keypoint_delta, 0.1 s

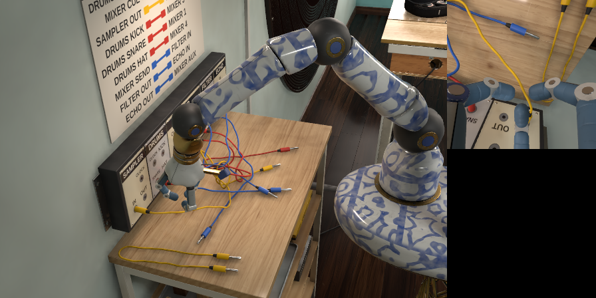R -138 765 920, -16 97 15, -61 2 -80, 19, tips 0 -17 132, 15 9 132, -15 9 132. Base. Camera 896, -3 56 83, 100 5 0

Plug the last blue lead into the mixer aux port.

R529497520532503488517503519t500499500i500500500m499500500 B500500500
